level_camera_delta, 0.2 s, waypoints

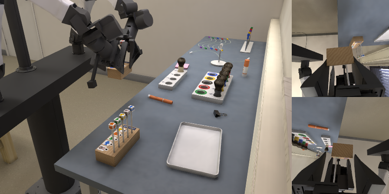R -123 318 839, 30 61 74, -93 -1 38, 75. L -92 328 931, -27 64 -72, 93 0 -36, 60. Camera 1246, 0 46 89, 100 0 0

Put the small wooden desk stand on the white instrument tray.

R503511519499499501500 L500500500500500500490
